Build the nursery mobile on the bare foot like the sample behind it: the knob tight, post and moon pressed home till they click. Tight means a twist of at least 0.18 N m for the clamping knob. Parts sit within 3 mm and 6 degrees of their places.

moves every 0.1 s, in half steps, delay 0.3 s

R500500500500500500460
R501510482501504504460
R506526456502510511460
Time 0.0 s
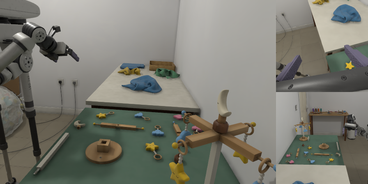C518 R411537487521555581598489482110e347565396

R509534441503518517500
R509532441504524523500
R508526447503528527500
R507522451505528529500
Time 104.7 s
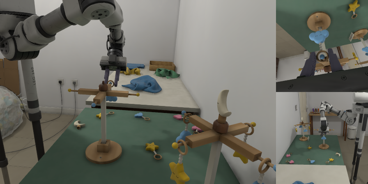C518 R472554436497574433600500495031e469478390

R500510498
R500504500
hold
hold
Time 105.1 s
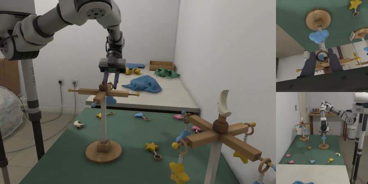C518 R472555433497574433600500495031e468479388

R500500500500498500515
hold
hold
hold
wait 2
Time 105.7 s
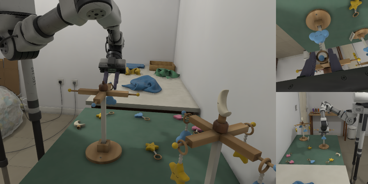C518 R472556433497574433600500496031e468479388

R502488513
R502466531
R502454543
R500456541
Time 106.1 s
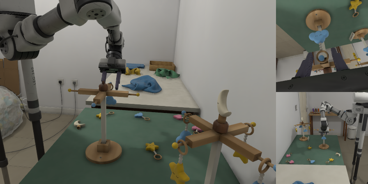C518 R472555433497574433600500496046e468479388

R501468529
R501484515
hold
hold
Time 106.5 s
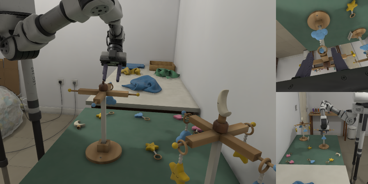C518 R472547441497574433600500496046e469475394

hold
R490490519502496502512
R481482537503492507500
R483486537504482513500
R489500524504474519500
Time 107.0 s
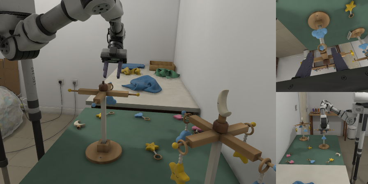C518 R472546442497574433600500496046e469475395

R493506513508468524500
R494508509507468526500
R494508509508470524500
R496510511508470524500e504508499
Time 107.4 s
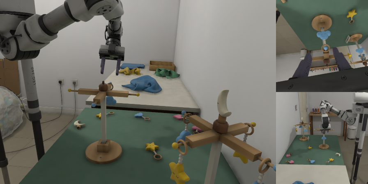C518 R469544448499576435599510510058e471477398

R496510511508470524500e498492502
R496512511508470524500e500498502
R494514511508470524500
R496514511507470526500
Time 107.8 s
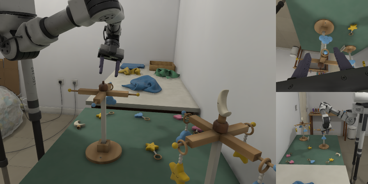C518 R468546450499579439591526532058e472479398

R496514511507470526500e508520500
R495514513507470526500e501500504
R495516513508470524500e501498504
R497516514508470524500
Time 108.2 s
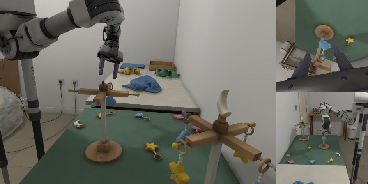C518 R467548453498582443576539552058e473483398

R497518514509470526500e508520502
R497518516509472526500e501500506
R497520518509472526500e502502509
R496518520510472524500
